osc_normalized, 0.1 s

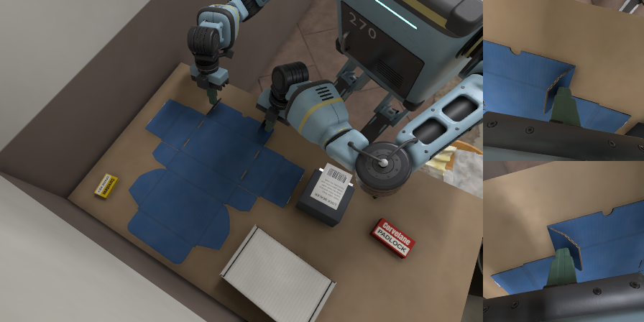R 476 -255 57, 15 19 -97, -39 91 12, 0. L 394 -62 56, 24 -3 -97, -37 92 -12, 0. Base. Camera 694 264 818, -20 -34 -92, -81 59 -5

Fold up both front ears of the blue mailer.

[-0.015, 0.042, -0.054, 0.029, 0.016, 0.005, 1.00, 0.013, -0.044, -0.057, -0.024, -0.020, -0.008, 1.00, 0.000, 0.000, 0.000]
